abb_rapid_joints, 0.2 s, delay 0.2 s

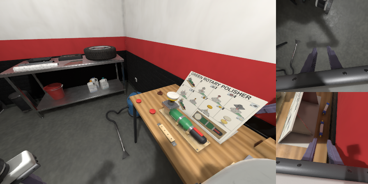R joints 62 124 -89 66 -34 58 -75, 184 -796 180, 56 -8 -82, -1 -100 9, 35. L joints 84 62 -89 129 -95 88 -83, 349 241 95, 0 0 -100, -51 86 0, 35. Torso joints 397. Base. Head -26 34. Camera 150 -38 544, 74 -36 -56, -43 -90 0
T_ROB_R: MoveAbsJ [62.2,124.0,-89.0,65.8,-34.3,58.1,-74.6], vmax, fine, tool0;
T_ROB_R: g_MoveTo 34.8;
T_ROB_L: MoveAbsJ [83.7,62.5,-88.8,128.6,-95.0,88.4,-83.3], vmax, fine, tool0;
T_ROB_L: g_MoveTo 34.8;
Set_torso [396.7];
Set_base [0.0,0.0,0.0];
Set_head [-25.7,34.4];

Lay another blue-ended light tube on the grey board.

T_ROB_R: MoveAbsJ [65.3,116.4,-95.2,62.4,-33.2,53.3,-75.7], vmax, fine, tool0;
